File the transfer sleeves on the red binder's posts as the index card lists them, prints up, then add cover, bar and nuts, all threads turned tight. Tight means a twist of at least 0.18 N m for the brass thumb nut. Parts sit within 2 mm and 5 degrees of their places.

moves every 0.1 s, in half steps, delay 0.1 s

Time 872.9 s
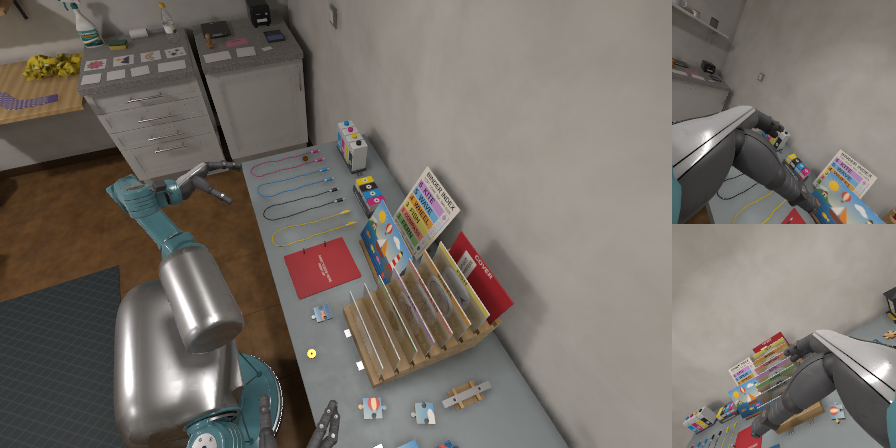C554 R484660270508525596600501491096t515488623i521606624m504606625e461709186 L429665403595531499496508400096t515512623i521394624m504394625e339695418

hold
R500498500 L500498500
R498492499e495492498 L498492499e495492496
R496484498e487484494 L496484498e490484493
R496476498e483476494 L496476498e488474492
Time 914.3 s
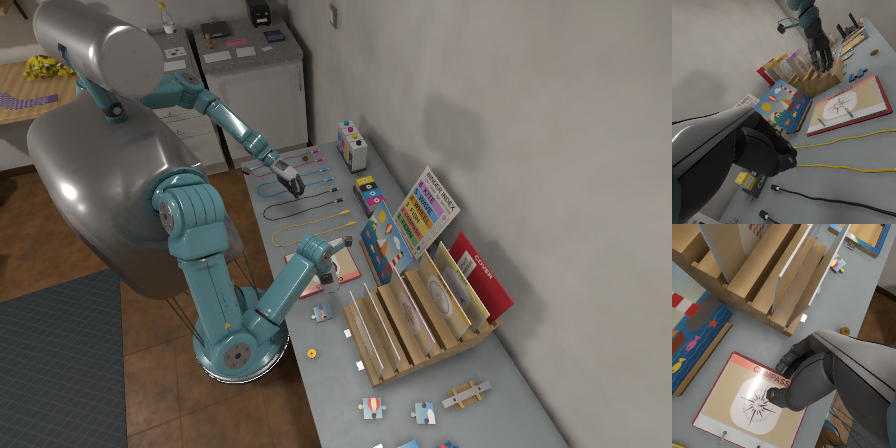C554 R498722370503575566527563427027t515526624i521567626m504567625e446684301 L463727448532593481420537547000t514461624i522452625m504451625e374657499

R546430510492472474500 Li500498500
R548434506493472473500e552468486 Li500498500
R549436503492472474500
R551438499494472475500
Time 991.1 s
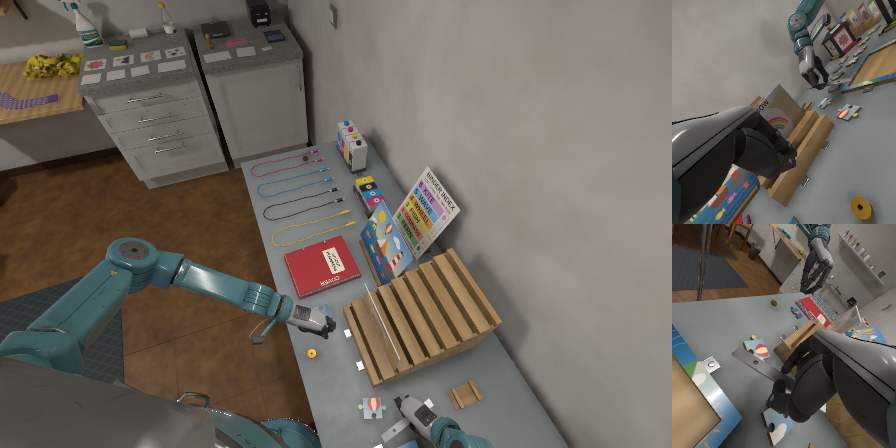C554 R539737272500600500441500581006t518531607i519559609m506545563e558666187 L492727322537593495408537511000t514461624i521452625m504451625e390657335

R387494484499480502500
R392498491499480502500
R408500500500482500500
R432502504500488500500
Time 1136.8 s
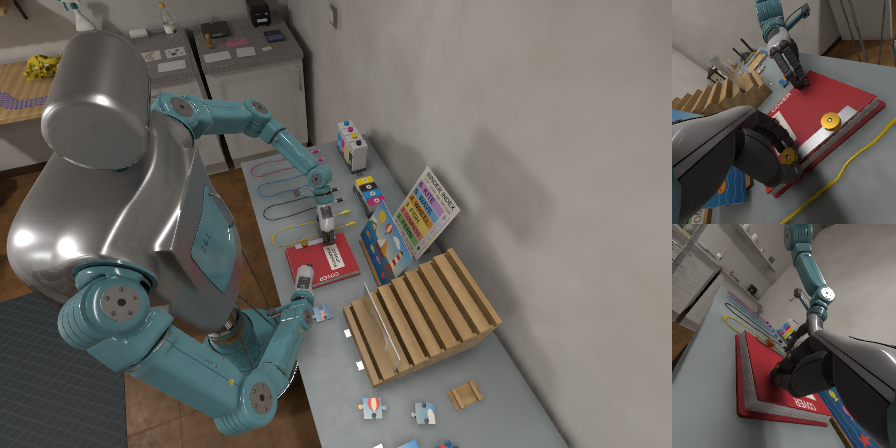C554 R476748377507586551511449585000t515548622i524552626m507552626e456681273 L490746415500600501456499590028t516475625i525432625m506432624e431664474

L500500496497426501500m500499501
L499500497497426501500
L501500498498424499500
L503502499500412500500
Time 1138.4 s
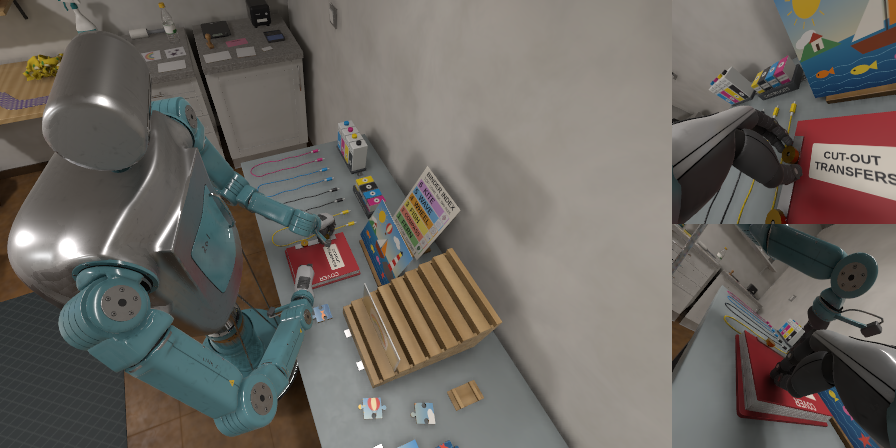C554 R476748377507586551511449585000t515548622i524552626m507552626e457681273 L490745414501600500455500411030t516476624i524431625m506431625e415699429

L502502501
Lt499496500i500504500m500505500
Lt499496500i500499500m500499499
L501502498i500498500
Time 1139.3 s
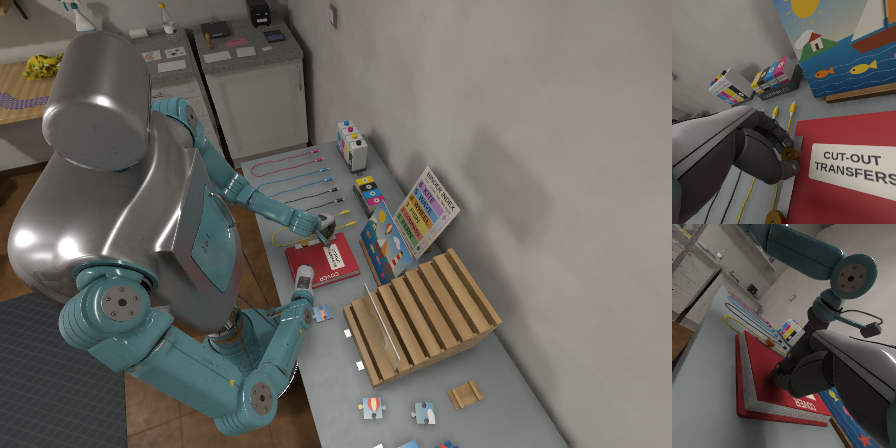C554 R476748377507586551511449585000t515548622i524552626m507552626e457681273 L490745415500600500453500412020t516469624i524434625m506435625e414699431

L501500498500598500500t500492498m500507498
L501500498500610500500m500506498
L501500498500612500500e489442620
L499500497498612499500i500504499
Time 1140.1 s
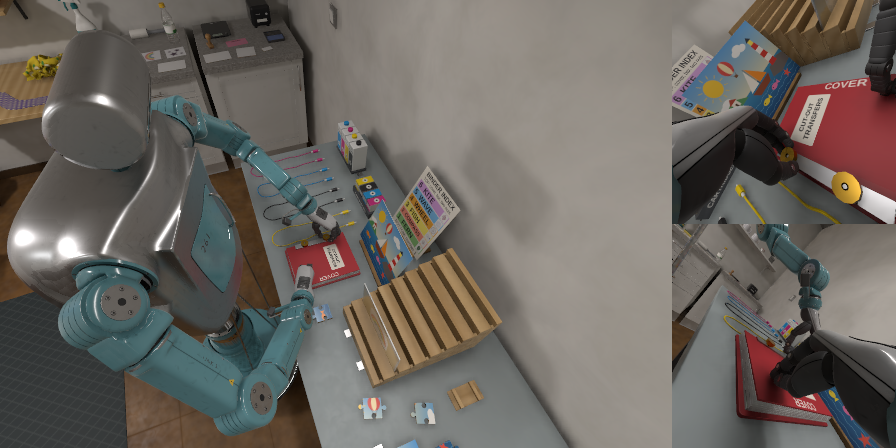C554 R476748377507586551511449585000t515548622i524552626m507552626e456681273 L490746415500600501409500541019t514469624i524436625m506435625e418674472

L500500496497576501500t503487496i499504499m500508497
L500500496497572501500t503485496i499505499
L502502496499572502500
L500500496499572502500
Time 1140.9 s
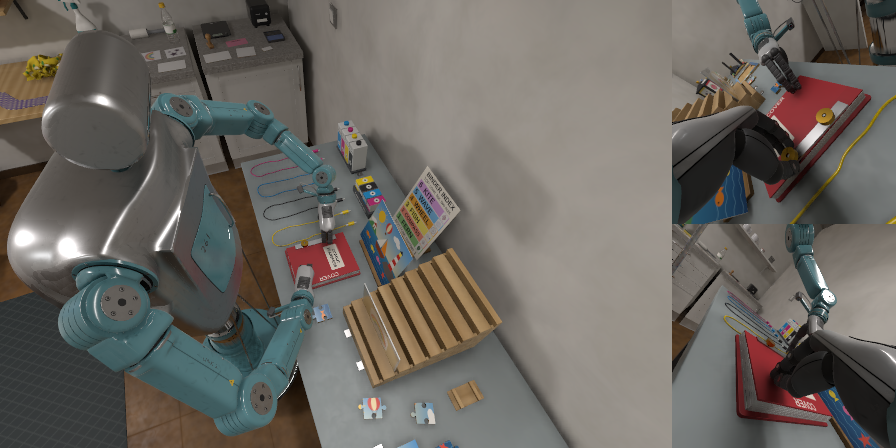C554 R476748377507586551511449585000t515548622i524552626m507552626e457681273 L490746415501600501502499600018t516469624i523436625m506437625e440665467

L499500493499614502500
L499500493501614503500
L498500495501614503500e570490413
L496500494502614501500
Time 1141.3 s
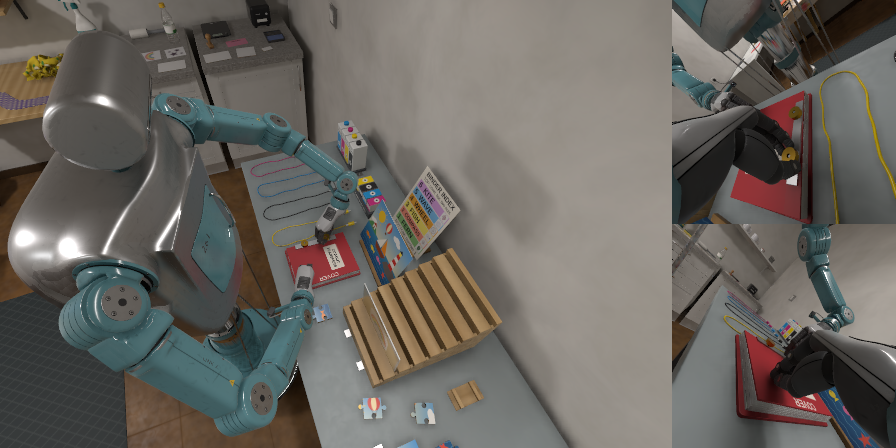C554 R476748377507586551511449585000t515548622i524552626m507552626e457681273 L490746415501600499574499568018t517470624i523437625m506437625e455665450

L496500494502614501500t499485495m500505498
L498500495502614501500e538484436
L497500497504598502500
L498500495502556501500
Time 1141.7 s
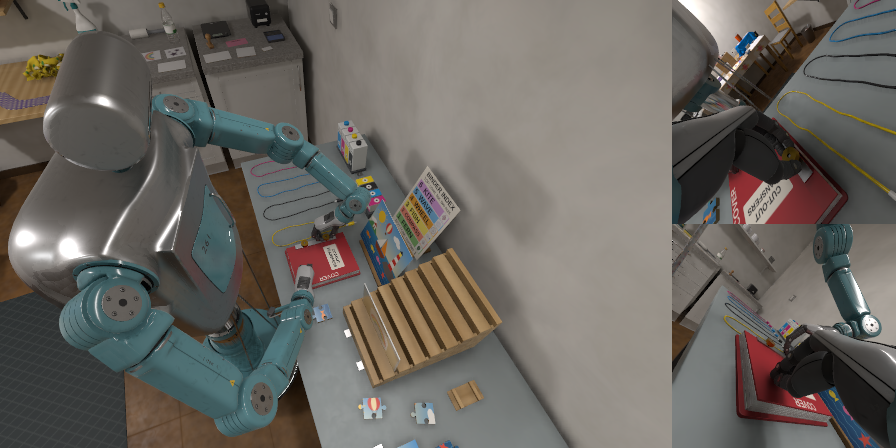C554 R476748377507586551511449585000t515548622i524552626m507552626e457681273 L490745415501600499600499494018t517470624i524437625m506437625e462662438

L497500497501520503500
L497500497t497485495
hold
Lt498487496i500504499m500504499
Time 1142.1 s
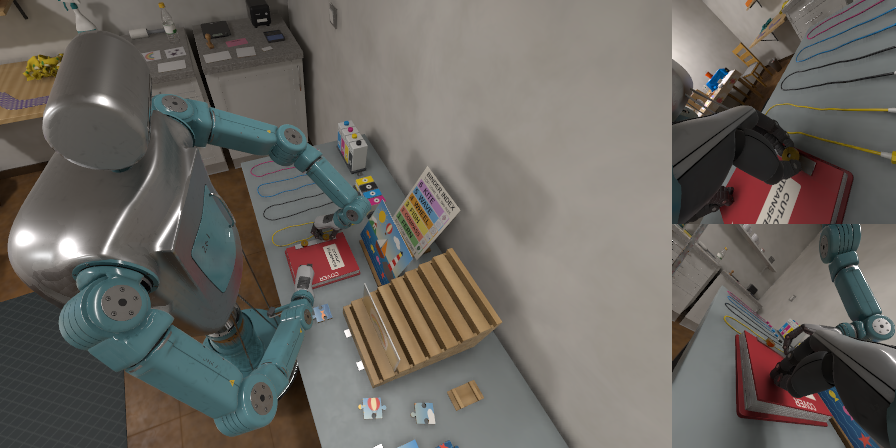C554 R476748377507586551511449585000t515548622i524552626m507552626e457681273 L490745415500600499598500479018t517470624i524436625m507437625e463662437

L497500497500502500500t500495498i500502499m500502499
L497500497500500500500t501500500i500499500m500500499
L497500497500464500500t501501500m500499500
L497500497500418500500t500501500i499498500m500498500
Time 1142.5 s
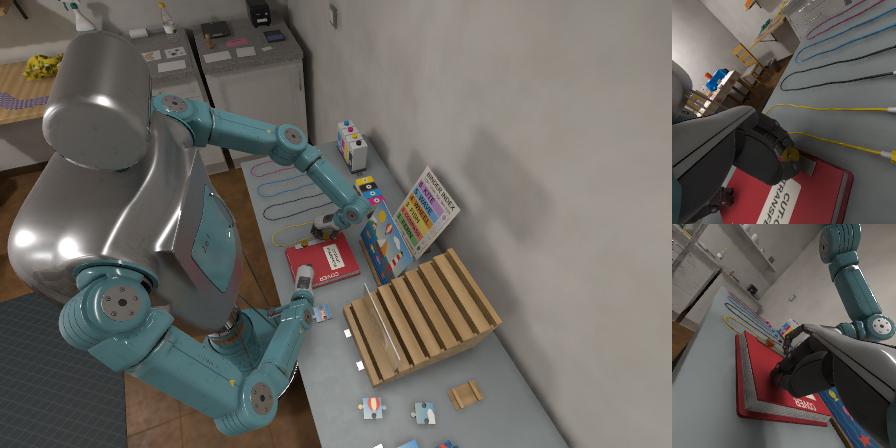C554 R476748377507586551511449585000t515548622i524552626m507552626e457681273 L490745415500600499598499481021t518472624i524436625m507437624e462662438

L498502499499392502500t500501500i500497500m500497500
L500502500499388502500t500502500i500496500m500496500e465508563
L499502502499388502500
L499500502499386502500
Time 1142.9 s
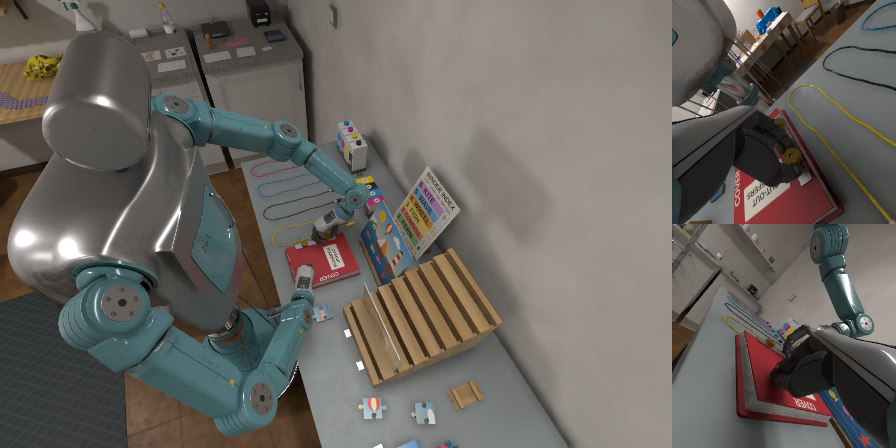C554 R476748377507586551511449585000t515548622i524552626m507552626e457681273 L490746414501600500585500553028t517475624i524432625m507433625e455664450

L499500502499386502500t501500499
L500500500500388500500e426498581
L500500500500388500500
L500500500498388499500
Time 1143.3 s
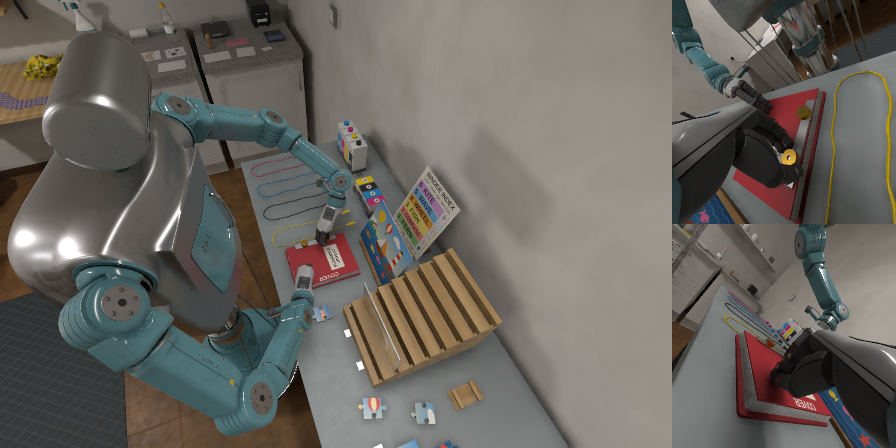C554 R476748377507586551511449585000t515548622i524552626m507552626e457681273 L490746415500600501520499598029t517476624i524431625m507432625e441665467

L500500500498400499500t499500500m500499500e444482551
L501500498498416499500
L502500496498426499500t498500501e458506520
L498500495497428501500m500499501e440536506
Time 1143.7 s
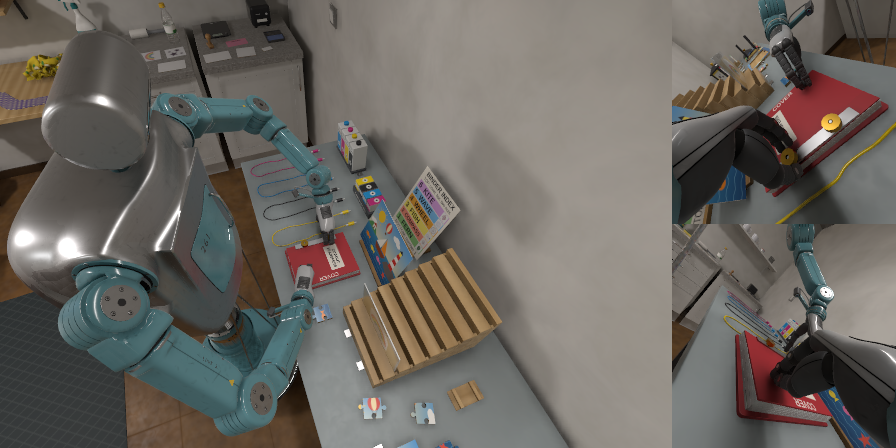C554 R476748377507586551511449585000t515548622i524552626m507552626e457681273 L490746415500600501454499589029t517476624i524431625m507431625e431663475

L499500497497426501500
L502500501498424499500
L503502499501414498500
L504502500501400498500
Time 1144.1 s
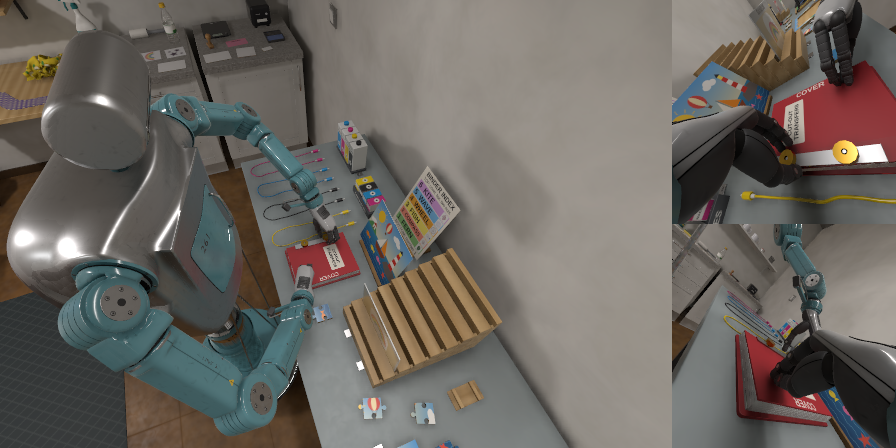C554 R476748377507586551511449585000t515548622i524552626m507552626e457681273 L490746414499600499415500553030t515476624i524431625m507430626e418674472

L504500502501388498500
L503500503500386500500
L501500503502386501500
L502502501502386501500
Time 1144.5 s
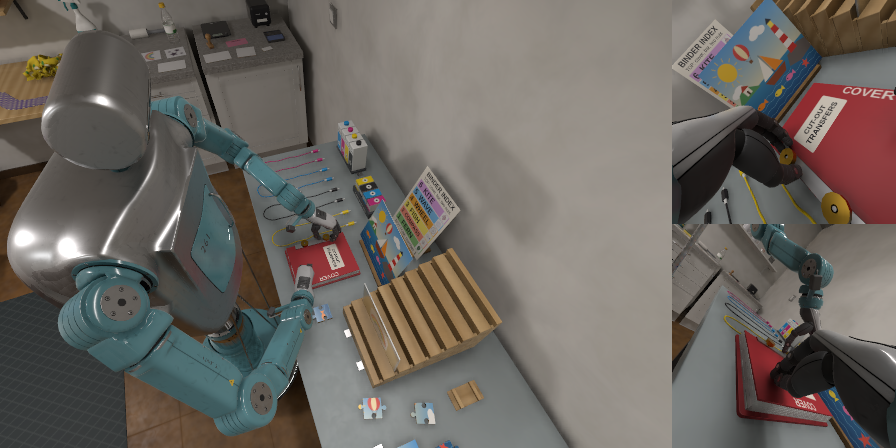C554 R476748377507586551511449585000t515548622i524552626m507552626e457681273 L490745414500600499403500477030t515476624i524431625m507430626e410691454

L500502500502386501500
L501502498501388503500e537534379
L500500496501420503500
L502500496502464501500
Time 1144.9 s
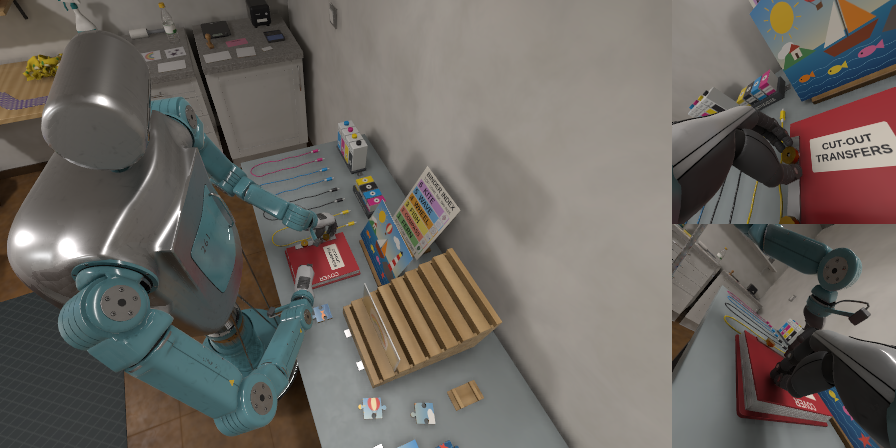C554 R476748377507586551511449585000t515548622i524552626m507552626e456681273 L490745415501600499448499415030t515476624i524431625m507430626e415698431

hold
hold
L501500498
Lt500496500i500503500m500505500
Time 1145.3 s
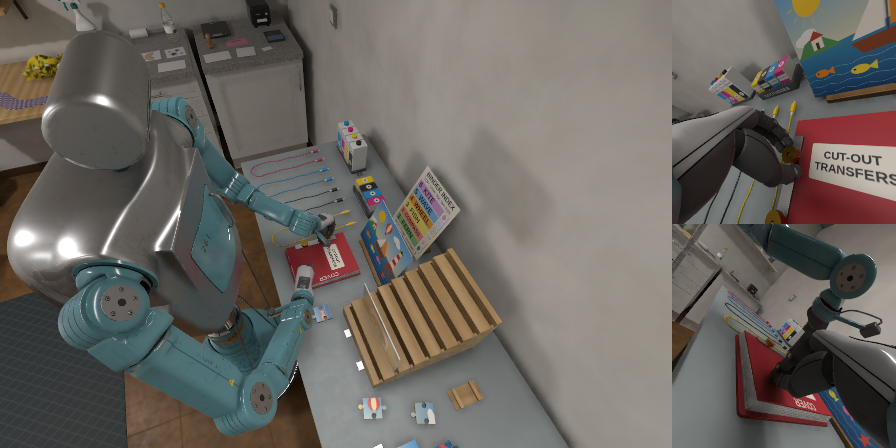C554 R476748377507586551511449585000t515548622i524552626m507552626e457681273 L490745415500600500455500411030t515476624i524431625m507430626e415699430

Lt500495500i500504500m500506500
L502502501t500495500i500504500m500506500
Lt500499500i500501500m500502499
L501502498t500496498i500502499m500503498
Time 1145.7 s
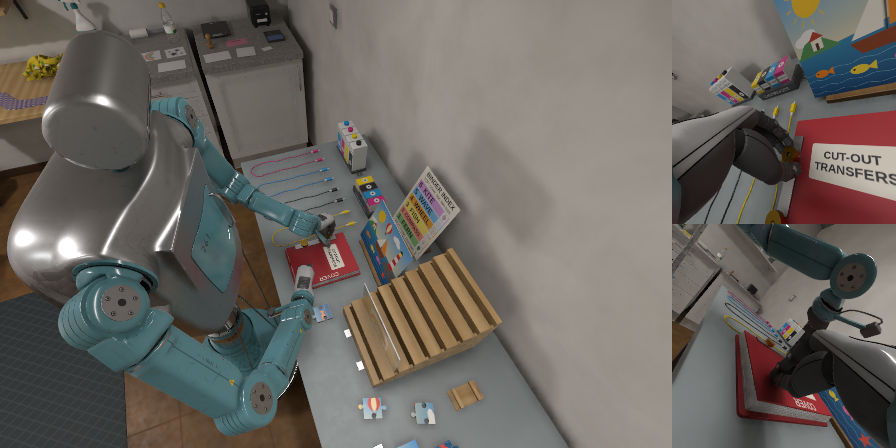C554 R476748377507586551511449585000t515548622i524552626m507552626e456681273 L490745415500600500455500411022t516471625i524434625m507434626e415698430

Lt500490497i499504499m499506497
Lt501485495i499507498m499509497
Li499507498
L501500498500512500500i499508498m500509497
L500500500500552500500
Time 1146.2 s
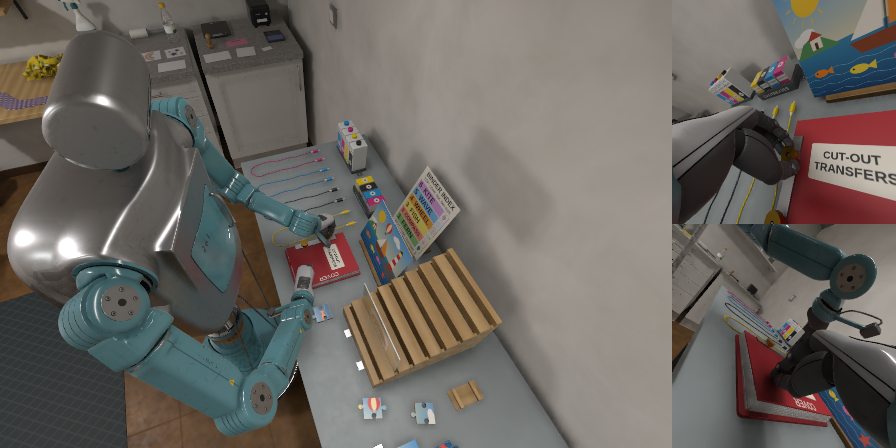C554 R476748377507586551511449585000t515548622i524552626m507552626e456681273 L490746414500600500454500411018t515468623i524434625m506435625e415698431

L502500501500592500500
L501500498500610500500e473462622
L501500498500612500500
L502500496497612501500
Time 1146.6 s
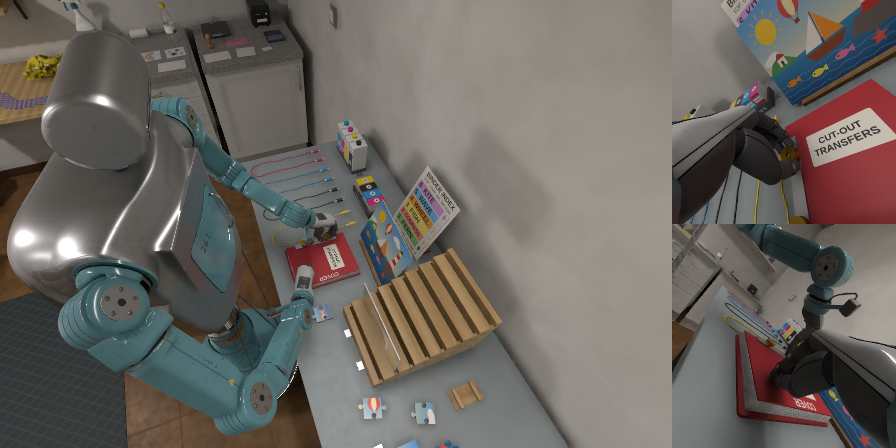C554 R476748377507586551511449585000t515548622i524552626m507552626e457681273 L490746415500600501410501456018t516468623i524435625m506435625e410691453

L502500496497612501500
L500500496497612501500
L500500496497608501500e556414571
L500500496497594501500
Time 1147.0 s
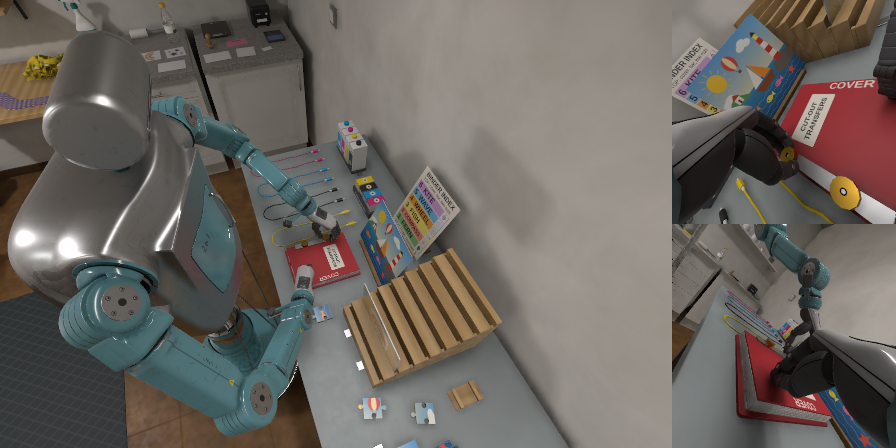C554 R476748377507586551511449585000t515548622i524552626m507552626e457681273 L490746415500600501406499535018t515469623i524436625m506435625e417675471

L500500496497578501500
L500500496497572501500
L502500496497570501500
L502500496500570500500
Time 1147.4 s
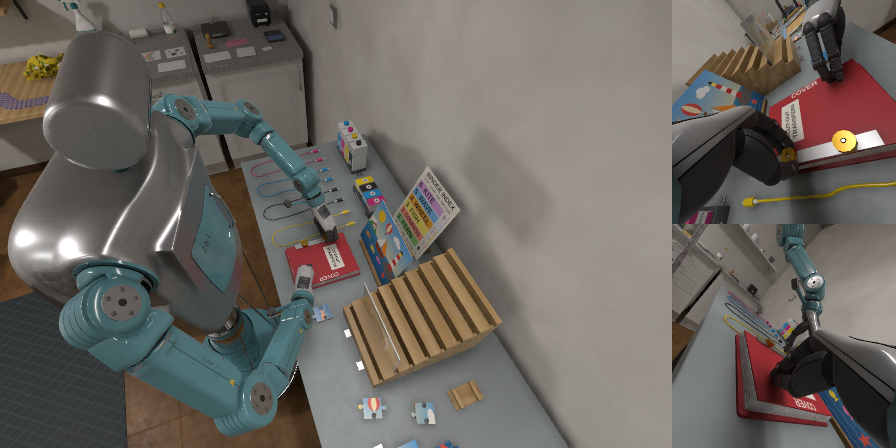C554 R476748377507586551511449585000t515548622i524552626m507552626e457681273 L490746415500600500441500580018t515469623i524437625m506436625e428664475

L501500494500574500500
L501500494499588502500
L501500494499602502500
L499500493499612502500
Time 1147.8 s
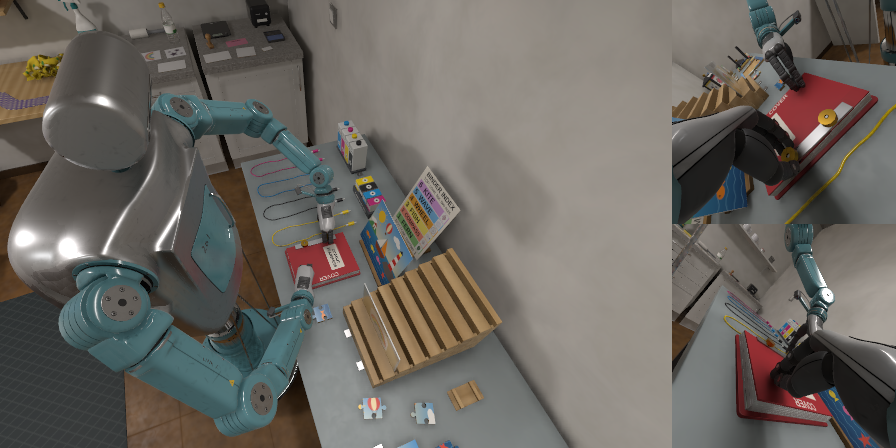C554 R476748377507586551511449585000t515548622i524552626m507552626e457681273 L490746415501600500494500600018t516470624i524437625m506437625e438666468

L499500493499614502500t501485496i499504499
L498500495501614503500e580496415
L498500495502614501500
L498500495502614501500
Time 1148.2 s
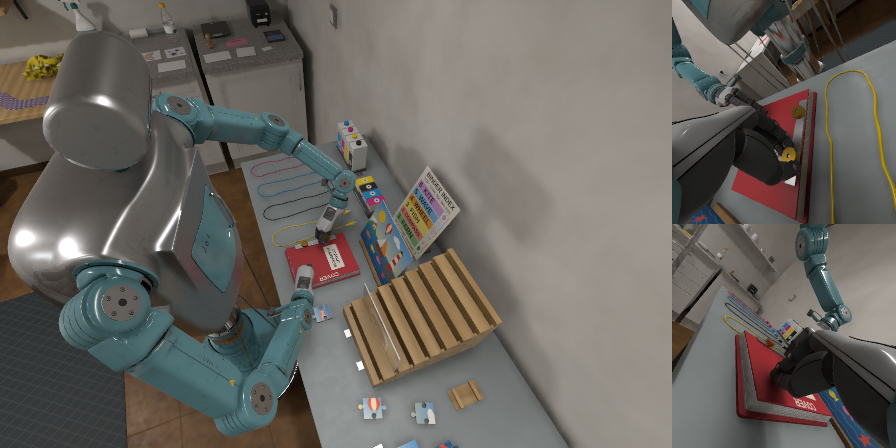C554 R476748377507586551511449585000t515548622i524552626m507552626e457681273 L490746415501600499568500574018t517470624i523437625m506438625e453666452

L498500495502614501500
L498500495502614501500t498484495m500504498e539488432
L497500497504610502500
L497500497504574502500
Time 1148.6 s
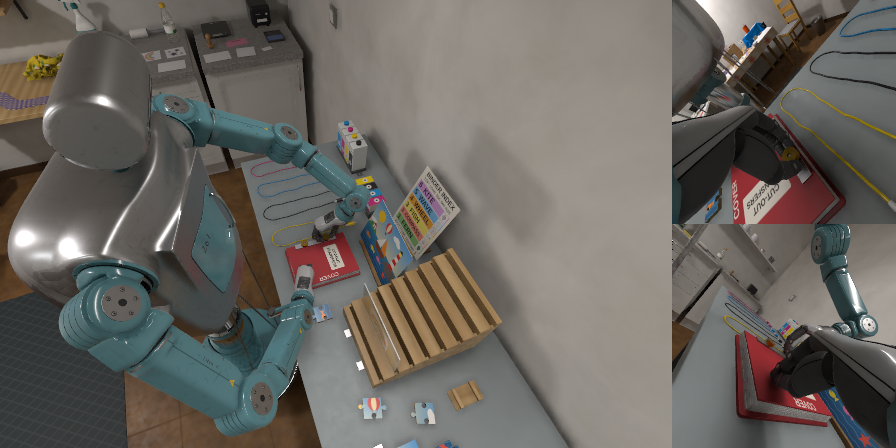C554 R476748377507586551511449585000t515548622i524552626m507552626e457681273 L490746415501600499600499502018t518470624i524436625m506438625e461663439

hold
hold
L497500497501502503500
Lt497485495m500505498
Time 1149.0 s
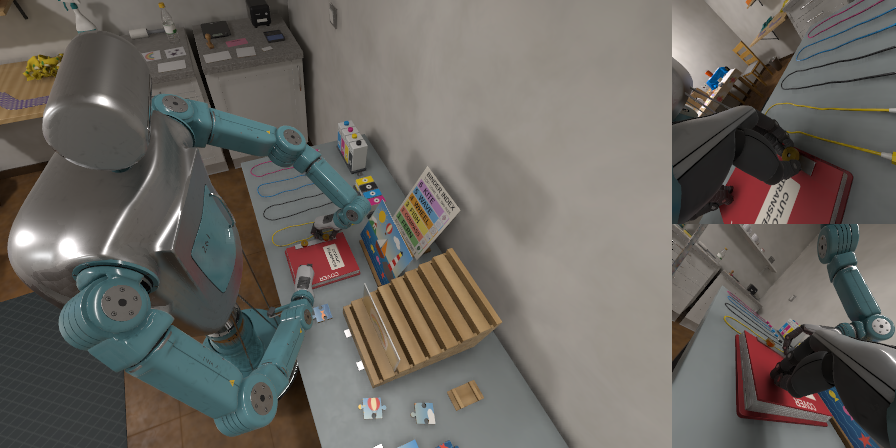C554 R476748377507586551511449585000t515548622i524552626m507552626e457681273 L490746415501600499598499479018t517470624i524436625m506438625e462663437

hold
L497500497500502500500t498492498i500503499m500503499
Lt500499500i500501500m500501500
L497500497500482500500t501501500i500499500m500499500
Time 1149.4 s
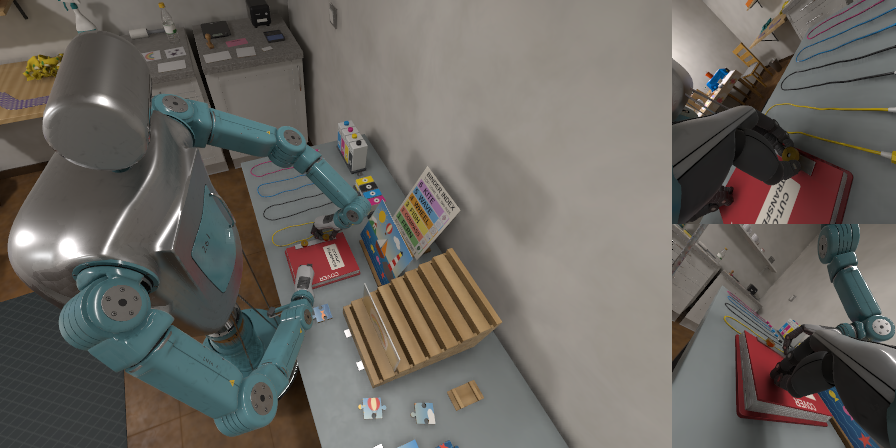C554 R476748377507586551511449585000t515548622i524552626m507552626e457681273 L490746415500600499598499478019t517470624i524436625m506437625e462663437

L497500497502436501500t500501500i500498500m500498500
L499500497502400501500t500501500i500497500m500497500
L500502500499388502500t500501500i500497500m500497500e469508558
L498502504499388502500t500501499m500497500
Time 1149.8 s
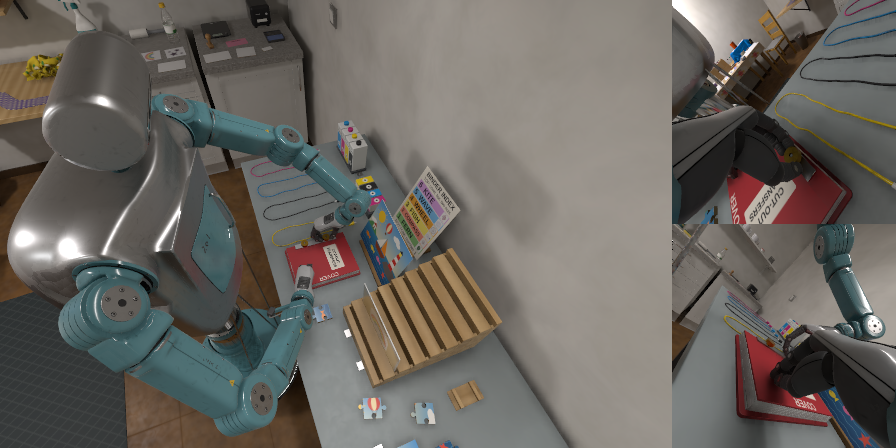C554 R476748377507586551511449585000t515548622i524552626m507552626e457681273 L490746414501600500596499527025t517474624i524433625m506435625e458665444

L499500502499386502500
L499500502499386502500t501500499
L500500500500386500500e425502583
L500500500500388500500
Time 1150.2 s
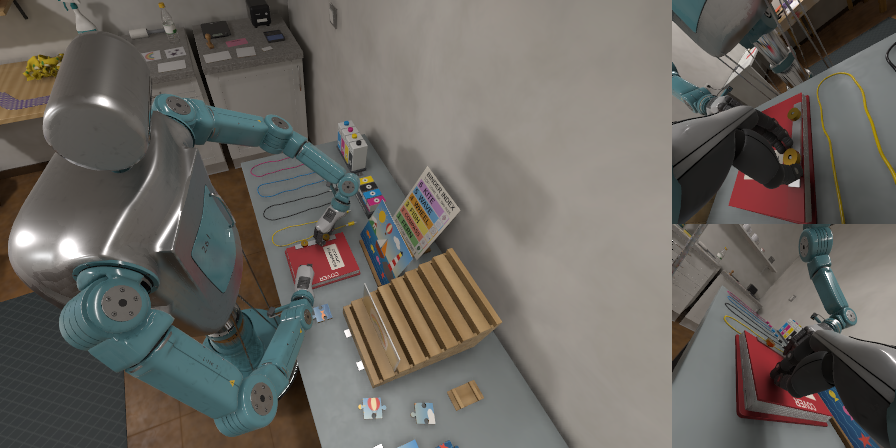C554 R476748377507586551511449585000t515548622i524552626m507552626e457681273 L490746414500600500547500588028t517476624i524432625m506433625e445666461

L500500500498388499500
L499502502498394499500t500499500
L500500500498406499500m500499500
L499500497497418501500t499500501e454500525
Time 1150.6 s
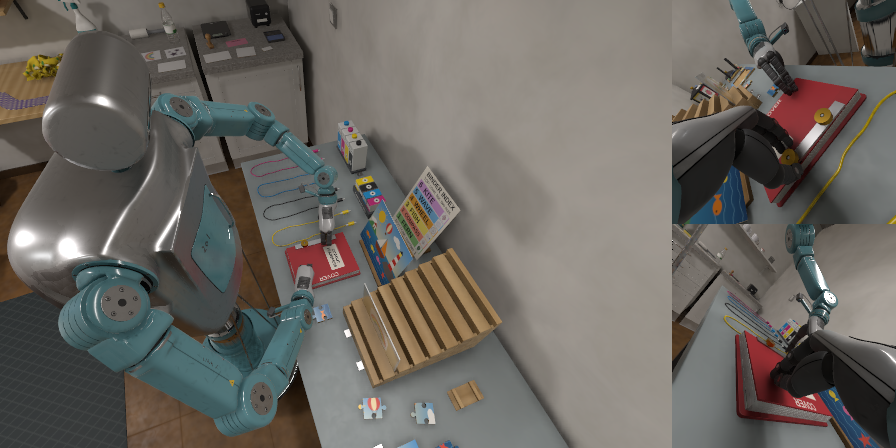C554 R476748377507586551511449585000t515548622i524552626m507552626e457681273 L490746415500600501471499596028t517475623i524432625m506433625e432665473

L500500496498424499500t498501501i500499500m500498500e450518513
L499500497498426499500
L501500498498426499500
L503500499500420500500
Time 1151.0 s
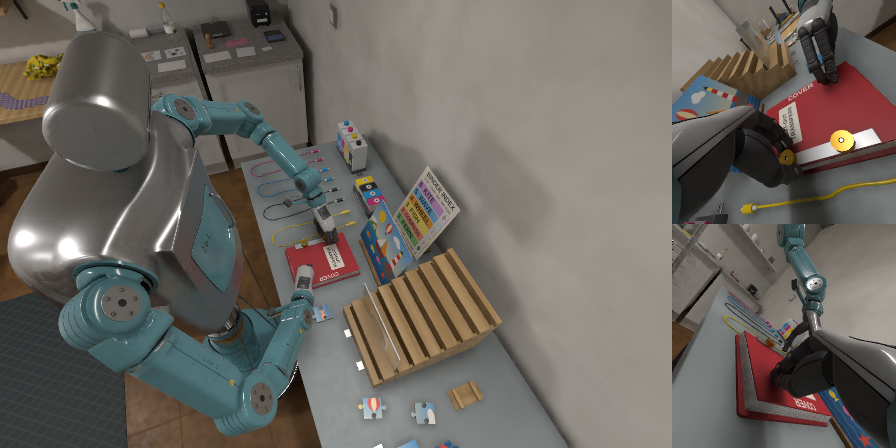C554 R476748377507586551511449585000t515548622i524552626m507552626e457681273 L489746414500600500426500567030t516476624i524431625m506431625e421670474

L504500500500406500500
L505500502500392500500
L503502503501386498500
L501502503501384498500
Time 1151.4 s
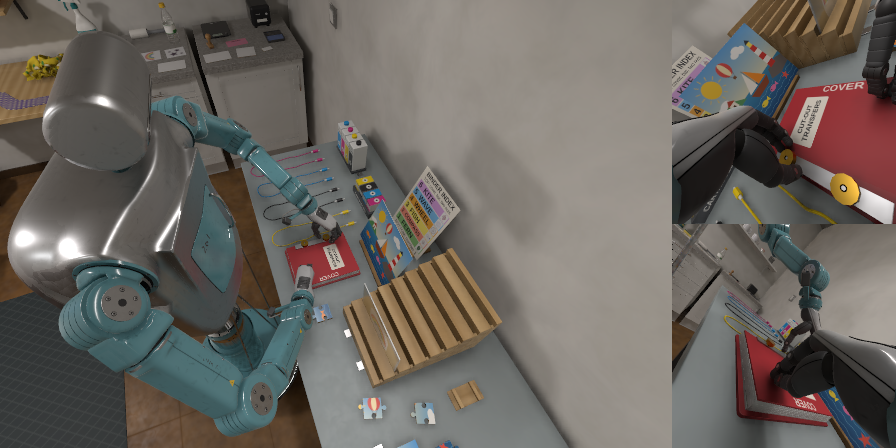C554 R476748377507586551511449585000t515548622i524552626m507552626e457681273 L490746414500600499400500504030t516476624i524431625m506430625e411686461

L501502503502386501500
L502502501501386503500e517552376
L501502498501386503500
L499500497502408501500
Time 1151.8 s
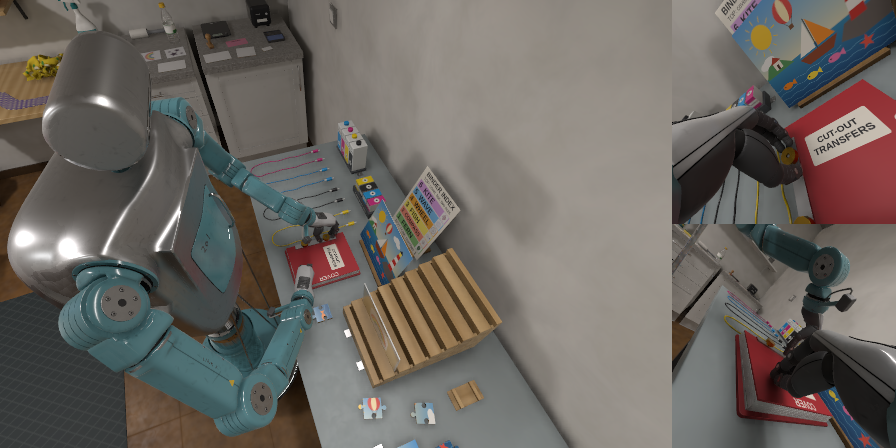C554 R476748377507586551511449585000t515548622i524552626m507552626e456681273 L490746415501600499429499429030t516476624i524431625m506430625e412698436

L500500496502452501500
L501502498502486501500
L500502500501498503500
hold
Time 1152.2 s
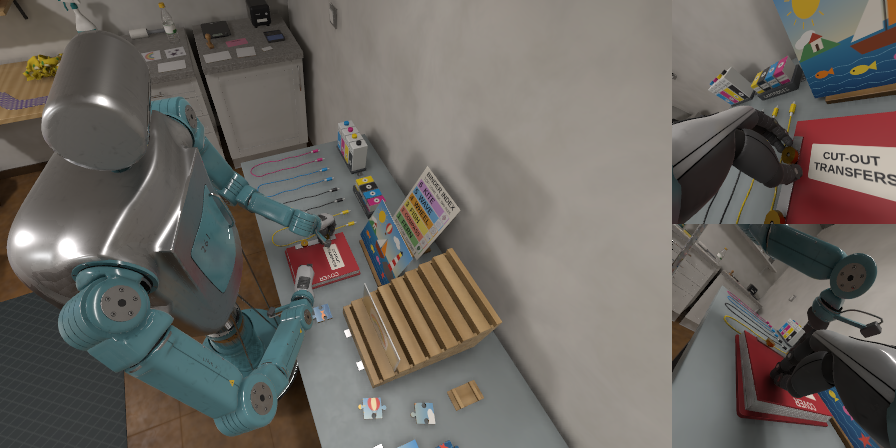C554 R476748377507586551511449585000t515548622i524552626m507552626e456681273 L490746415501600500455500411030t516476624i524431625m506430625e415699429

hold
hold
hold
Lt500495500i500504500m500504500
L502502501
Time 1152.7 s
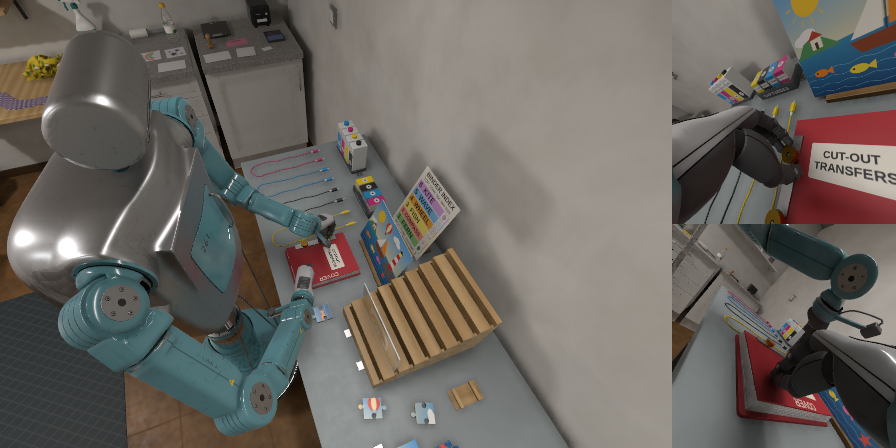C554 R476748377507586551511449585000t515548622i524552626m507552626e456681273 L490746414500600500455500411029t516475624i524432625m506431625e415699429

Lt499495500i500504500m500504500
Lt499500500i499500500m501500500
Lt500497499i499501500m500501500
Lt501491497i499504499m500504498
Lt501485495i499508498m499508497
Lt501486496
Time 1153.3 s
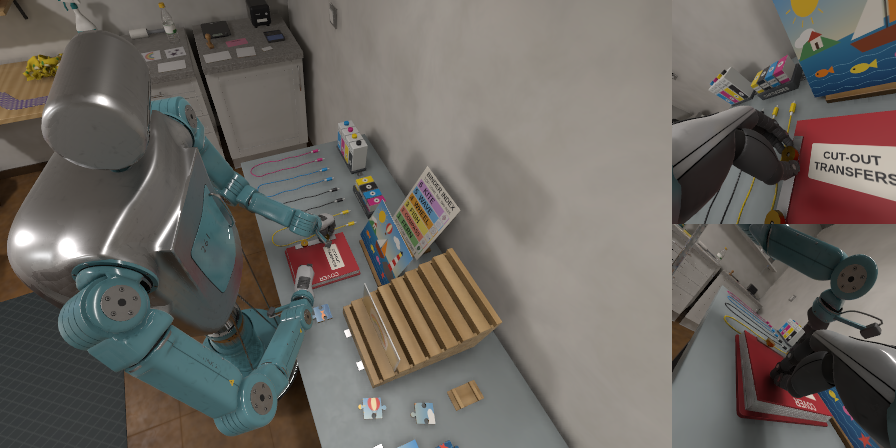C554 R476748377507586551511449585000t515548622i524552626m507552626e456681273 L490746414500600500455500411020t515468623i523434625m506434625e415699429

L500502500500520500500i499508498
L502500501500562500500m500507498e477490571
L502500501500598500500
L500500500500610500500i499508498
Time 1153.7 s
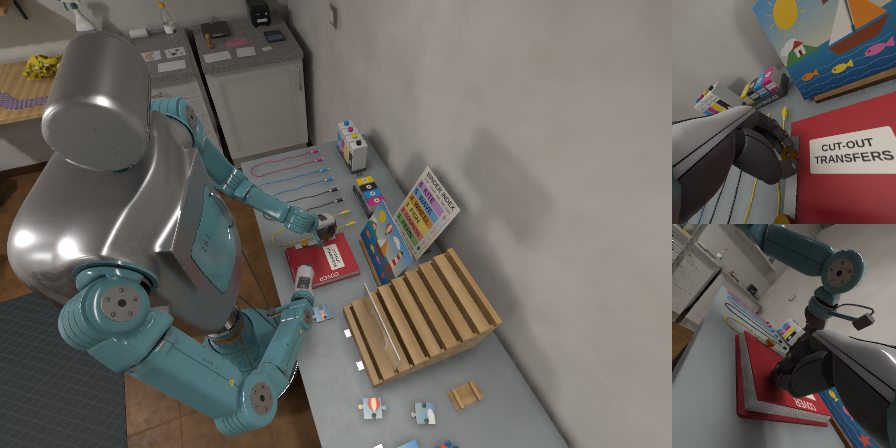C554 R476748377507586551511449585000t515548622i524552626m507552626e457681273 L490746415500600500424500434018t516468624i523435625m506435625e411697441

L501500498498612499500e489442622
L502502496498612499500
L502502496498612499500
L502502496497612501500
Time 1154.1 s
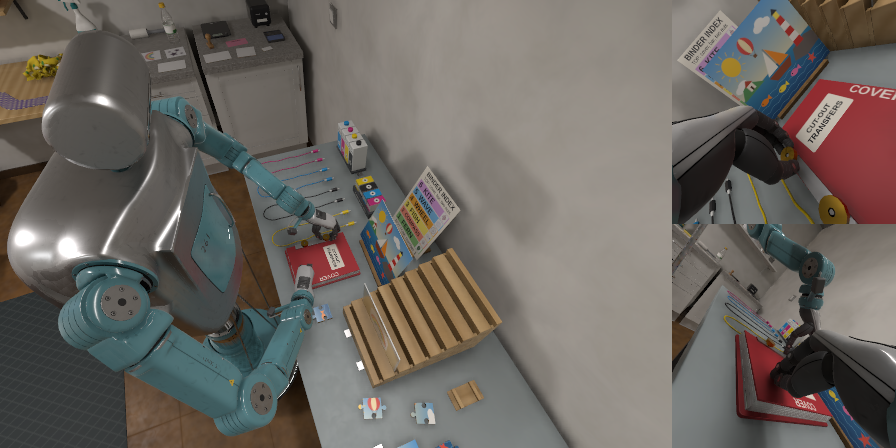C554 R476748377507586551511449585000t515548622i524552626m507552626e457681273 L490746415500600501400500510018t515468624i523436625m506435625e411683464

L502500496497606501500
L501500498497590501500t501486496i500504499
L502500496497576501500
L502500496498572499500
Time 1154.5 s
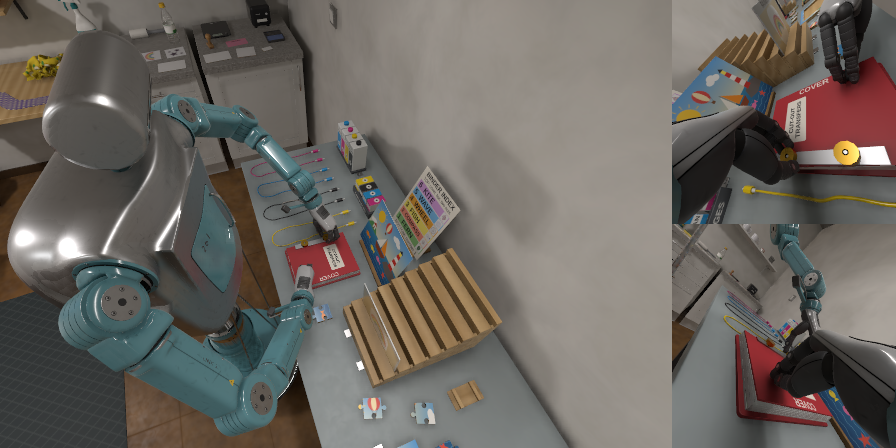C554 R476748377507586551511449585000t515548622i524552626m507552626e457681273 L490746415500600501428500570018t515469624i524437625m506435625e423668474

L503502497500570500500
L504502495499570502500
L502500495499576502500
L501500494499590502500
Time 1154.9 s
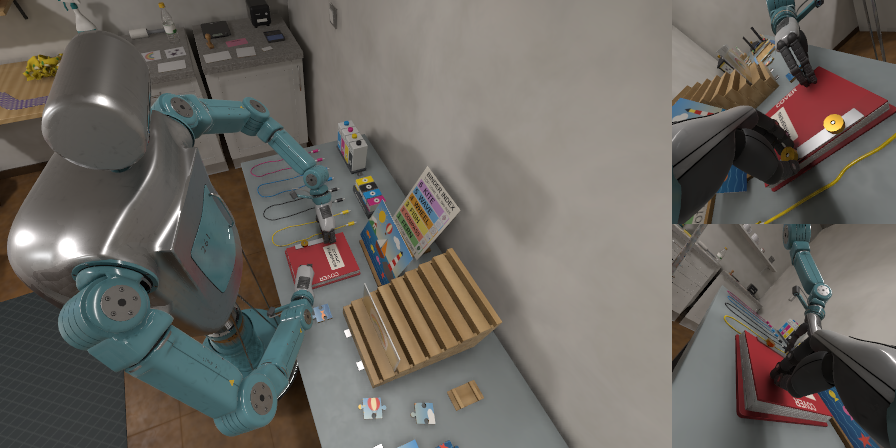C554 R476748377507586551511449585000t515548622i524552626m507552626e457681273 L490746415500600501471499596018t515469624i524436625m506436625e433665472

L499500493499606502500
L500500491499614502500
L500500491499614502500
L497500492499614502500e580496415
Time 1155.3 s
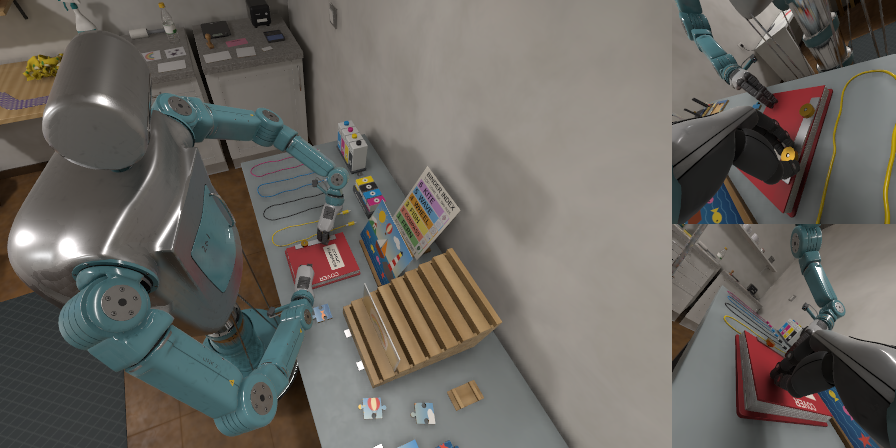C554 R476748377507586551511449585000t515548622i524552626m507552626e457681273 L490746415501600500546499589018t516469624i524436625m506436625e446667459

L497500492501614503500
L497500492502614501500
L497500492502616501500
L496500494502616501500
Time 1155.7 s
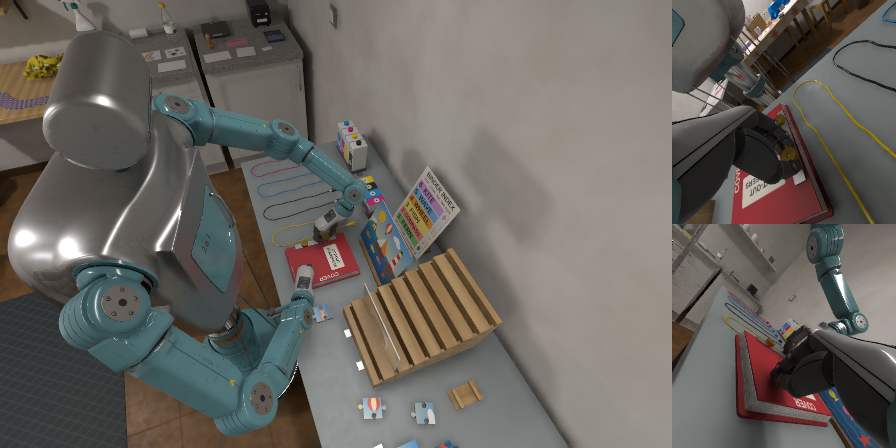C554 R476748377507586551511449585000t515548622i524552626m507552626e457681273 L491746415502600499596499528018t517469624i524436625m506437625e459665443

L496500494503604503500e528488449
L496500494503564503500t498484495i499505498m500504498
hold
L495500496502506501500
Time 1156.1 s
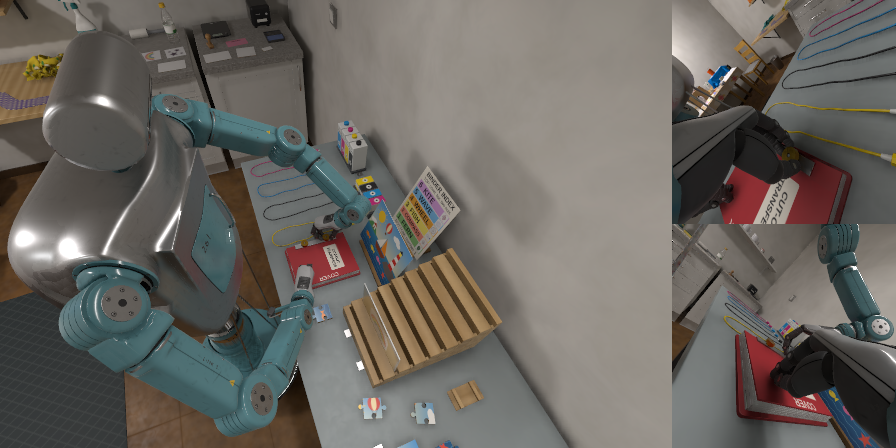C554 R476748377507586551511449585000t515548622i524552626m507552626e457681273 L491746415501600499598499480018t516469624i524436625m506436624e462663437

hold
hold
Lt498485495
L495500496499502502500t499493498i499502499m500502499
L495500496499496502500t500501500i500499500m500499500
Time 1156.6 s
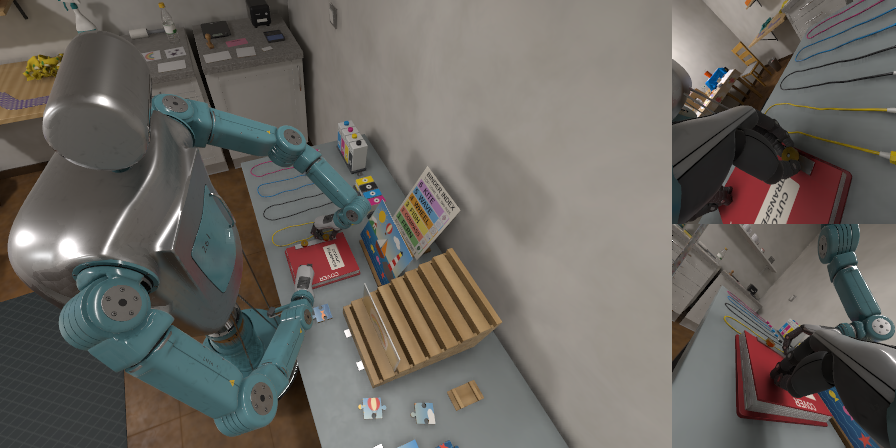C554 R476748377507586551511449585000t515548622i524552626m507552626e457681273 L491746415501600499598499478018t516470624i524436624m506436624e462663437

L495500496501456503500
L495500496501412503500t500501500i500498500m500498500
L497502497499390502500t500501500i500498500m500497500
L498502499499386502500t500501499i500497500m500497500e461510568
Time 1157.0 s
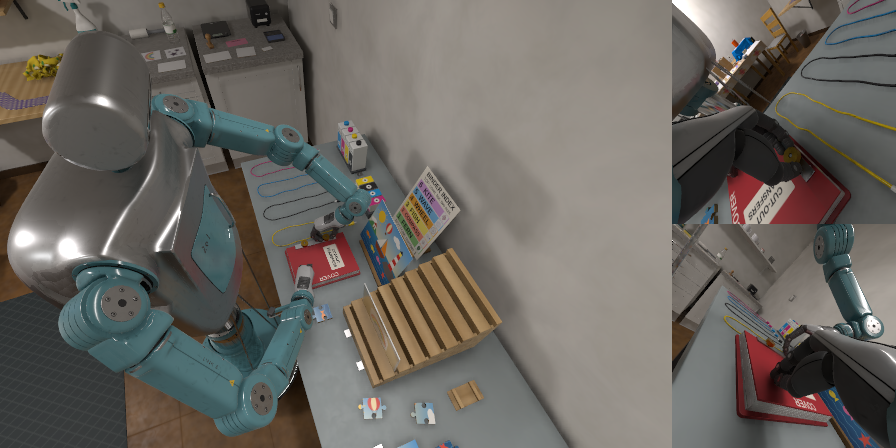C554 R476748377507586551511449585000t515548622i524552626m507552626e457681273 L490746414501600499596500529025t516473625i524434625m506434624e459665443

L500500500499388502500i500499500
L500500500499388502500
L498500499499388502500
L498500499499386502500e422500581
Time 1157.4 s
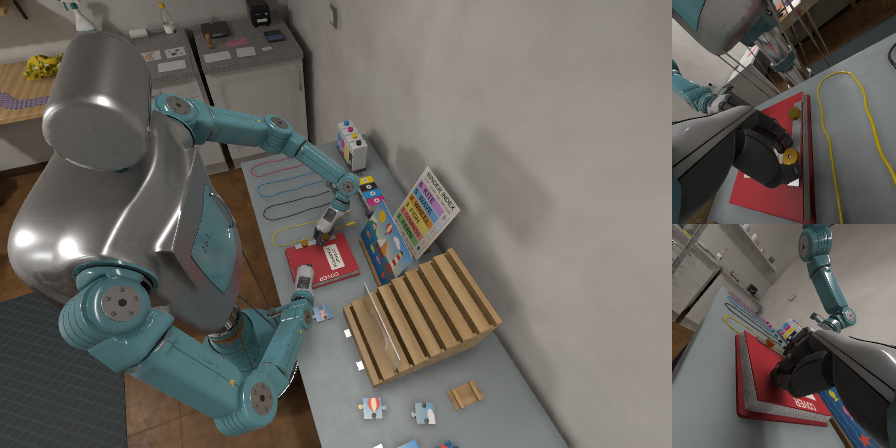C554 R476748377507586551511449585000t515548622i524552626m507552626e457681273 L490746415500600500545500589027t516475624i524433625m506432624e447667459

L498500499500386500500t501499500
L500500500498390499500
L499500497498402499500t500501500
L500500496497414501500i500499501m500499501
